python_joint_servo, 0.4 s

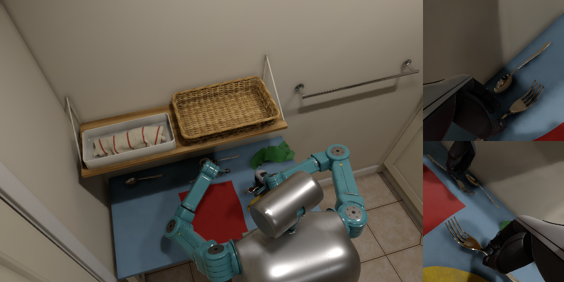R joints 94 30 -99 126 39 -91 101, 467 -75 40, 0 0 -100, 100 -2 0, 2, tips 15 37 124, 21 54 126, 4 56 125. L joints 61 24 -48 95 24 -85 47, 619 141 29, 0 0 -100, -100 -2 0, 20, tips 15 -29 124, 22 -64 126, 4 -64 125. Torso joints 203. Base. Camera -212 324 1386, 59 -15 -79, -29 -96 -3
right.servo_j([1.635, 0.517, -1.726, 2.197, 0.684, -1.581, 1.759])
right.gripper.move(0.002)
right.move_thumb(0.015, 0.037, 0.124)
right.move_index(0.021, 0.054, 0.126)
right.move_middle(0.004, 0.056, 0.125)
left.servo_j([1.064, 0.419, -0.843, 1.663, 0.413, -1.492, 0.821])
left.gripper.move(0.020)
left.move_thumb(0.015, -0.029, 0.124)
left.move_index(0.022, -0.064, 0.126)
left.move_middle(0.004, -0.064, 0.125)
torso.move(0.203)
base.move(0.000, 0.000, 0.000)

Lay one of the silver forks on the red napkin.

right.gripper.move(0.000)
right.move_thumb(0.018, 0.051, 0.120)
right.move_index(0.020, 0.043, 0.122)
right.move_middle(0.005, 0.051, 0.123)
left.servo_j([1.051, 0.417, -0.848, 1.655, 0.402, -1.474, 0.824])
left.move_middle(0.004, -0.065, 0.125)
